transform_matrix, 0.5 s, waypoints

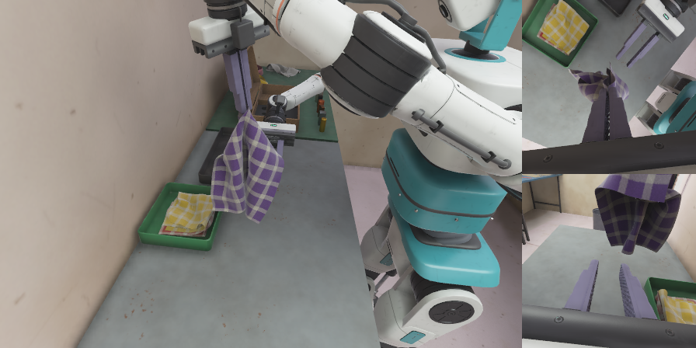R 444 -15 172, 0 95 -31, 100 0 0, 34. L 497 72 393, -13 -14 -98, -69 -70 20, 3. Base. Camera 408 623 624, 7 -81 -58, -99 -12 4
right matrix: 0.002 1.000 -0.003 0.444 0.313 0.002 0.950 -0.015 0.950 -0.003 -0.313 0.172; gripper: 0.034
left matrix: 0.711 -0.690 -0.134 0.497 -0.703 -0.697 -0.143 0.072 0.005 0.196 -0.981 0.393; gripper: 0.003
base: 0.000 0.000 0.000

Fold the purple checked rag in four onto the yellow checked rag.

left gripper: 0.004
base: 0.000 0.000 0.001
